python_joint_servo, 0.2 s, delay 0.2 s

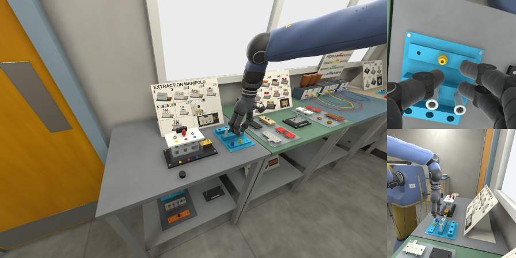R joints 136 40 -127 116 -71 29 39, 673 -251 999, -1 1 -100, -51 86 2, 18, tips 0 -21 176, 15 20 178, -15 20 178. Torso joints 542. Base. Head -1 34. Camera 144 -8 1376, 82 -2 -57, -2 -100 0
arm.servo_j([2.378, 0.704, -2.223, 2.030, -1.233, 0.505, 0.672])
arm.gripper.move(0.018)
arm.move_thumb(0.000, -0.021, 0.176)
arm.move_index(0.015, 0.020, 0.178)
arm.move_middle(-0.015, 0.020, 0.178)
torso.move(0.542)
base.move(0.000, 0.000, 0.000)
head.move(-0.023, 0.599)

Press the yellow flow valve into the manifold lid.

arm.servo_j([2.347, 0.733, -2.246, 2.034, -1.227, 0.450, 0.646])
arm.gripper.move(0.019)
arm.move_thumb(0.000, -0.020, 0.176)
arm.move_middle(-0.015, 0.021, 0.178)
head.move(-0.022, 0.599)
